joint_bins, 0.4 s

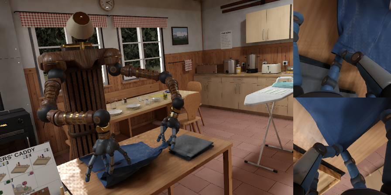R joints 28 65 -73 65 60 -93 32, 837 -212 924, 0 0 -100, 100 0 0, 0, tips 0 -11 178, 115 0 177, 0 8 180, -116 0 177. L joints 51 78 -107 82 109 -56 95, 742 227 900, 2 -51 -86, -28 -83 48, 0, tips 0 3 180, 116 0 177, -4 -12 184, -115 0 177. Torso joints 412. Base. Camera 1796 -564 1481, -82 53 -20, 56 82 -10

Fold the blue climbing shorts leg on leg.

140 130 128 159 132 112 143 0 128 128 128 128 128 128 128 128 128 128 128 128 138 129 133 143 124 125 99 0 128 128 128 128 128 128 128 128 128 128 128 128 128 128 128 128
